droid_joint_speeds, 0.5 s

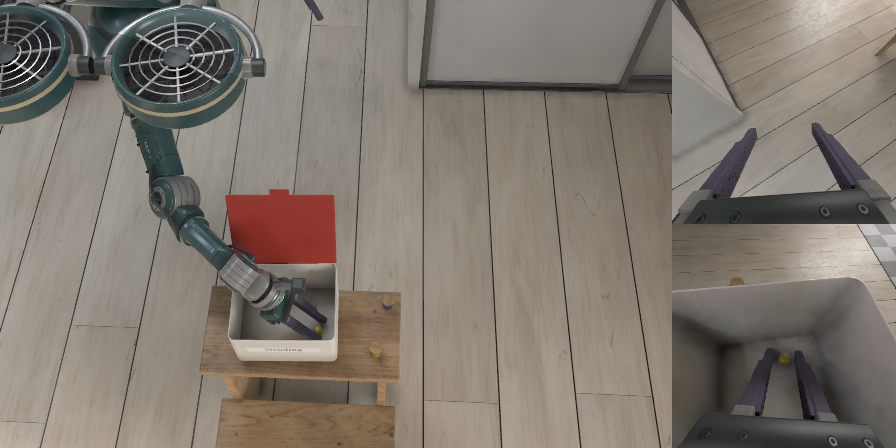R joints 30 60 11 45 -120 67 -34, 383 -602 526, 59 -13 -80, -20 -98 0, 30. L joints -14 57 15 109 -108 69 -19, 341 330 483, 46 -28 -84, -44 -89 5, 80. Torso joints 161. Camera 505 -1134 1906, -6 49 -87, 100 6 -4

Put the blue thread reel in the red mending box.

[0.48, 0.17, -0.17, 0.25, -0.02, 0.53, 0.18, 0.63, 0.00, 0.00, 0.00, 0.00, 0.00, 0.00, 0.00, 0.00, 0.000]
